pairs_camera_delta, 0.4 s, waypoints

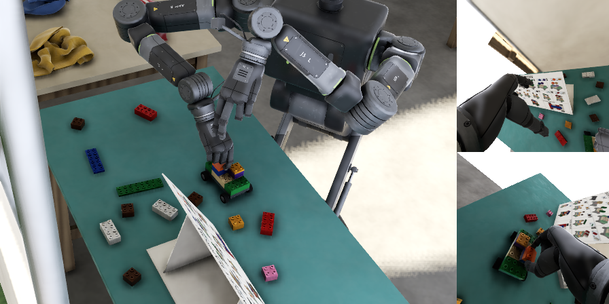R -20 25 1788, -2 70 71, 54 61 -58, 16, tips 14 26 124, 15 69 125, 6 45 62, -11 43 56, -22 41 51. L 5 -78 1450, -8 72 69, 43 -60 67, 96, tips 15 12 123, 23 -106 124, 6 -106 125, -10 -40 67, -22 -39 60. Base. Camera 1341, 8 -72 -69

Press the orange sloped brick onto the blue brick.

R: position x=+0 y=-3 z=-4 rotation rx=+0.1 ry=+0.0 rz=+0.0 grip=+10 thumb thumb_x=+1 thumb_y=-10 thumb_z=+0 index index_x=+1 index_y=+9 index_z=+0 middle middle_x=+0 middle_y=-1 middle_z=+4 ring ring_x=+0 ring_y=-2 ring_z=+4 little little_x=+0 little_y=-1 little_z=+3 | L: position x=-10 y=+18 z=+32 rotation rx=+0.0 ry=+0.8 rz=+0.7 grip=-18 thumb thumb_x=+0 thumb_y=-12 thumb_z=+1 index index_x=+1 index_y=+16 index_z=+1 middle middle_x=+0 middle_y=+13 middle_z=+0 ring ring_x=+0 ring_y=+0 ring_z=+0 little little_x=+0 little_y=+0 little_z=+0
